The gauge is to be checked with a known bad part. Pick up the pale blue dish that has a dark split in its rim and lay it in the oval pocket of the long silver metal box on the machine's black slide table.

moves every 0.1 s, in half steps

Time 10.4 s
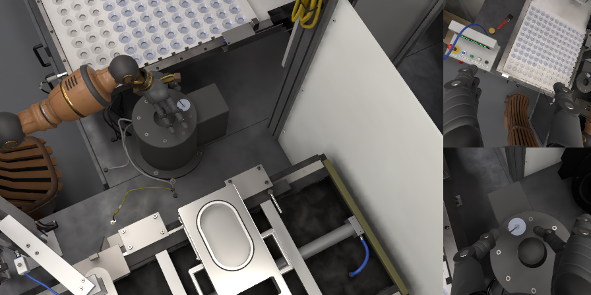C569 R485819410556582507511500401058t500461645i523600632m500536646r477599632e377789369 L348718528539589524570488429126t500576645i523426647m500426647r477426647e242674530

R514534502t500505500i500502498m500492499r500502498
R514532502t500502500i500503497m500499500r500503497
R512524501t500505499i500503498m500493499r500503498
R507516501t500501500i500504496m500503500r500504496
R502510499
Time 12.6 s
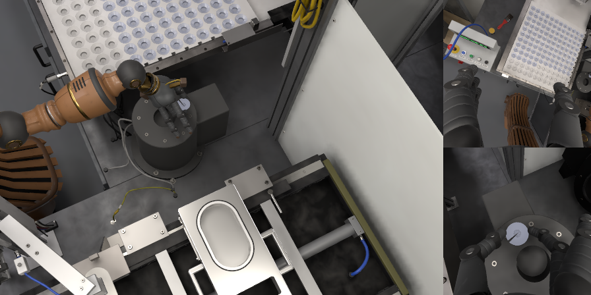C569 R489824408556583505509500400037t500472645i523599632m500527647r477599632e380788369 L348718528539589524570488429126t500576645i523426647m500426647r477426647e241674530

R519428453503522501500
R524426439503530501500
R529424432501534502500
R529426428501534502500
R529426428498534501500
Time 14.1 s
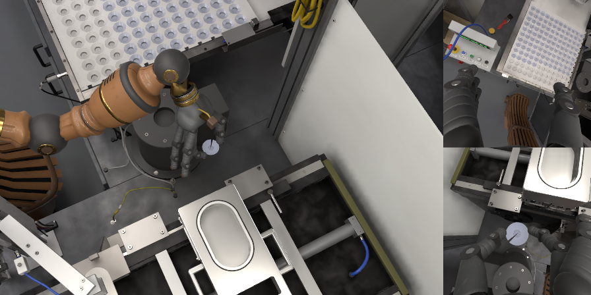C569 R508765350536582455425497434037t500472645i523597633m500527647r477597633e414757354 L348718528539589524570488429126t500576645i523426647m500426647r477426647e241673529

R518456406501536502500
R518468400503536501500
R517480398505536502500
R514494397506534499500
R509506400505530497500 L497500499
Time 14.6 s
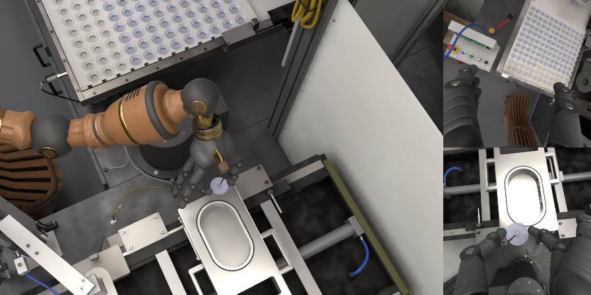C569 R513758323518584449407497463037t500472645i523597633m500527647r477597633e422740345 L349718528539589524570488429126t500576645i523426647m500426647r477426647e242673530

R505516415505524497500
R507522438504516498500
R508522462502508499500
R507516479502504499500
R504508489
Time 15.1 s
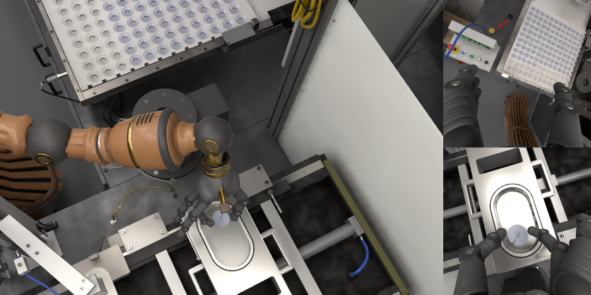C569 R515764307512586450403499476035t500472645i523597633m500525646r477597633e424732340 L349718528539589524570488429126t500576645i523426647m500426647r477426647e242674530

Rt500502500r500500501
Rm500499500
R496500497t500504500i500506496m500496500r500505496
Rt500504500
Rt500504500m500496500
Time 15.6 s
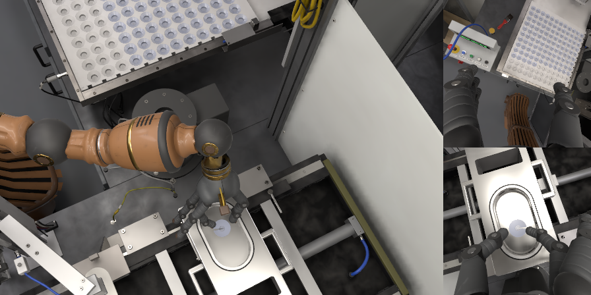C569 R515764307512586450403500476028t500476645i523601630m500522646r477600632e424733339 L348718528539589524570489429126t500576645i523426647m500426647r477426647e242674530

Rt500504500m500496500
Rt500504500
R498498501t500492500m500509500r500503497
R496496506500498500500t500482500m500518500
R493492517497496499500t500475500m500525500
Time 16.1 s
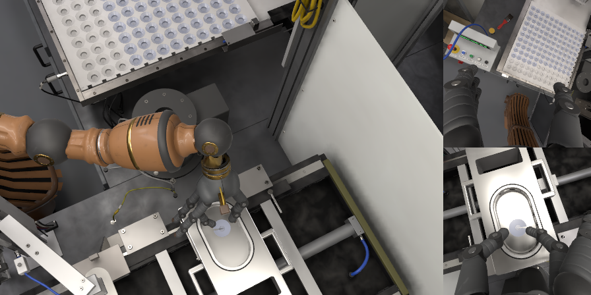C569 R514764307513586450403500475035t500473645i523603629m500526646r477600631e424733339 L348718528539589524570488429126t500576645i523426647m500426647r477426647e242674530

R489486528496494497500r500503497
R485480538495490498500m500511500
R483474551492486497500
R479472557492484497500
R476472556490484498500
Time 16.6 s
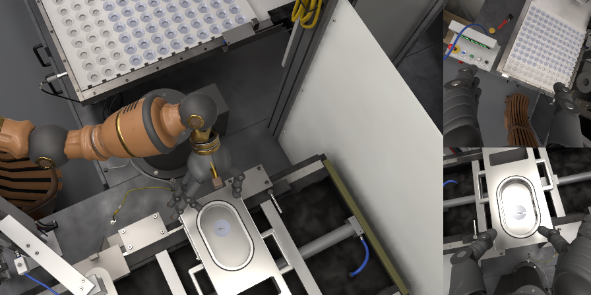C569 R511758319520582447406501465072t500454645i523603629m500544646r477600631e420744341 L348718528539589524570489429126t500576645i523426647m500426647r477426647e241674530

R477474549492486497500
R483480537495490498500
R491486527496494500500
R495492518497496499500
R496494511
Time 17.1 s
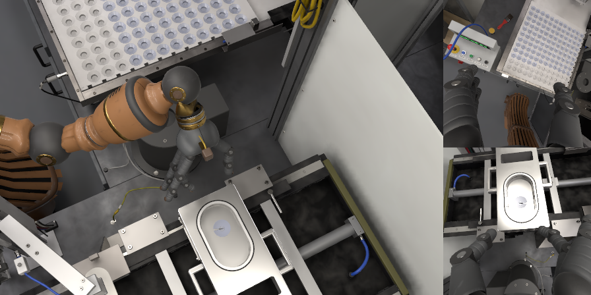C569 R507753329527579445410500456073t500454645i523603629m500544646r477600631e418749345 L349718528539589524570489429126t500576645i523426647m500426647r477426647e241672529

R496496506
hold
R498498501 L493498499
hold
R501500502 L501500502
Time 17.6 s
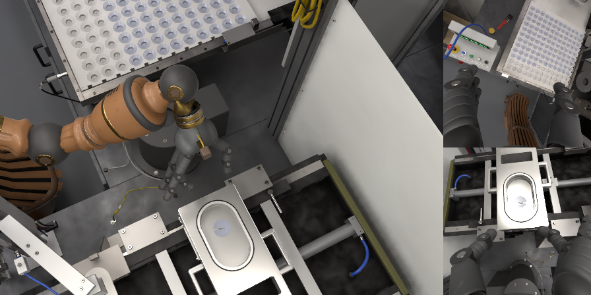C569 R506753329527579445410501456073t500454645i523603629m500544646r477600631e418750345 L348718527540589524570488429126t500576645i523426647m500426647r477426647e242675530

R502500504
R501500502
R500498500
hold
R498498496
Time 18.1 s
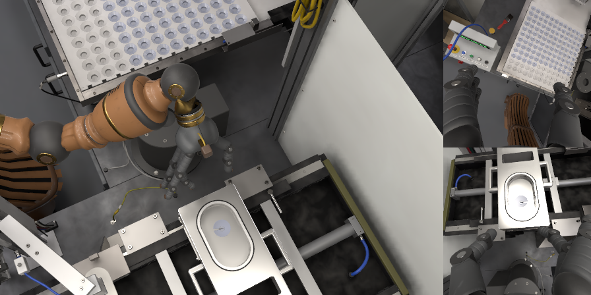C569 R507753330527579445410500456073t500454645i523603629m500544646r477600631e418749346 L348718528539589524570488429126t500576645i523426647m500426647r477426647e241674530

R499500498
hold
hold
hold
hold
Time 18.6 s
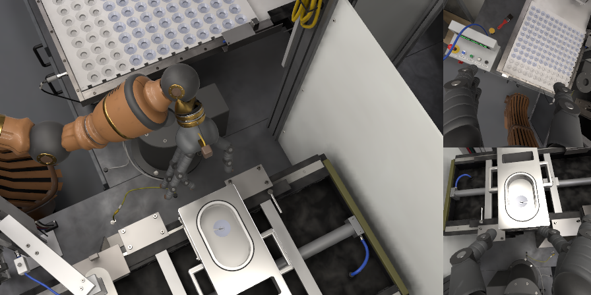C569 R507753329527579445410500456073t500454645i523603629m500544646r477600631e418749345 L348718528539589524570489429126t500576645i523426647m500426647r477426647e241674530

hold
hold
hold
hold
hold
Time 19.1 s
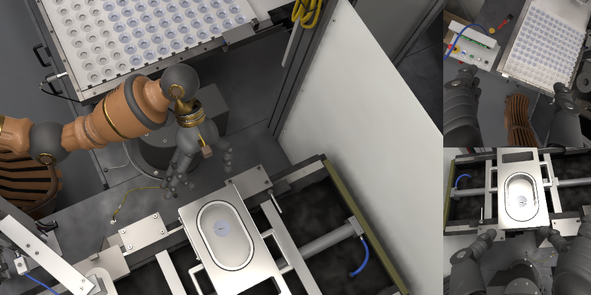C569 R507753329527579445410500456073t500454645i523603629m500544646r477600631e418749345 L348718528539589524570489429126t500576645i523426647m500426647r477426647e241674530

done
